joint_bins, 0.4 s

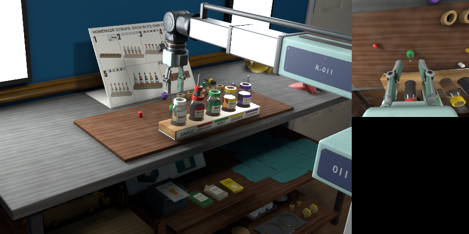R joints 94 89 158 159 0 -89 0, -1 -776 109, 0 0 -100, -100 7 0, 41. Torso joints 655. Base. Camera 900 277 588, -60 -69 -39, -77 64 5

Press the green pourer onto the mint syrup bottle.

128 117 129 129 128 139 128 109 128 128 128 128
